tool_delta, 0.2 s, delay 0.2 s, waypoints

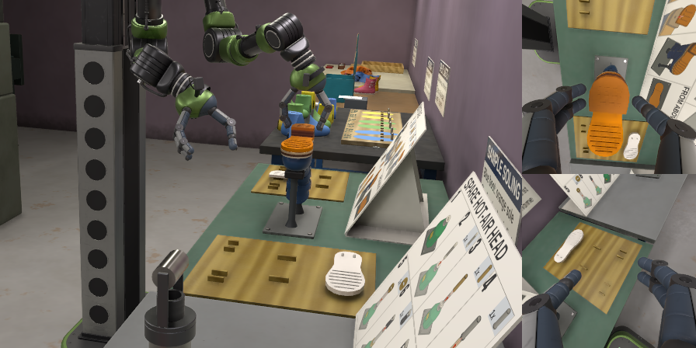R -91 305 1281, 35 71 -61, -91 10 -40, 80, tips 0 -49 146, 12 48 147, -12 48 147. L 125 302 1579, -2 100 4, 98 3 -20, 65, tips 0 42 145, 12 -40 146, -12 -40 146. Base. Camera 1305, 1 27 96, 100 -5 0

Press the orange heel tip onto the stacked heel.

R500500499500500500501t500500500i500500500m500500500 L519481471488489499503t500502500i500498500m500498500 B500500500
